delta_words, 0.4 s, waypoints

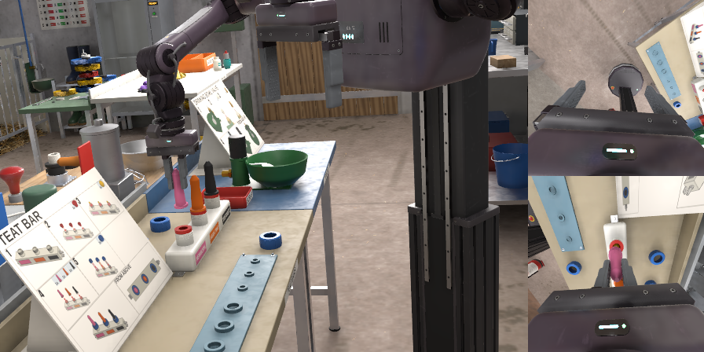R -240 440 1514, 0 100 0, -98 0 18, 19. L 37 157 913, 0 100 0, -64 0 77, 110. Base. Camera 639, -3 28 96, 100 9 0

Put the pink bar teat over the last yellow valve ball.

R down 5 near 1 tipaway 0 close 3 L right 0 tipaway 0 B500500500
